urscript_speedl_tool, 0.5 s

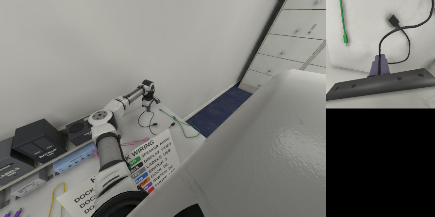R -114 590 615, -8 100 2, -34 -1 -94, 4. Base. Head -40 43. Camera 674, 0 68 73, 100 0 0

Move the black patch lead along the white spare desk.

speedl(in_tool([-0.057, -0.037, 0.133, 0.01, 0.03, -0.01]), a=5)
rq_move(255)
set_base([0.000, 0.000, 0.000])
set_head([0.00, 0.00])
